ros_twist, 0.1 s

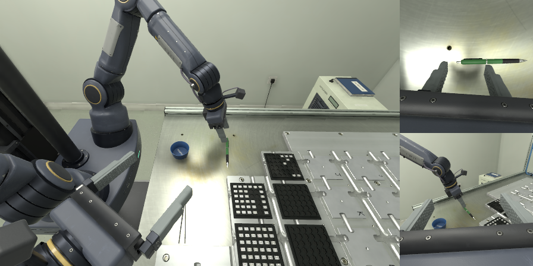R 359 -238 264, 54 84 -7, 84 -54 4, 110. L 517 74 48, 35 -5 -93, -18 -98 -1, 60. Camera 431 -385 517, -1 69 -72, 100 2 1

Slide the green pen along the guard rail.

right_twist: {linear: {x: 0.000, y: 0.000, z: 0.000}, angular: {x: 0.00, y: 0.00, z: 0.00}}
right_gripper: {position: 0.110}
left_twist: {linear: {x: 0.004, y: -0.131, z: 0.026}, angular: {x: -0.10, y: -0.44, z: 0.07}}
left_gripper: {position: 0.060}
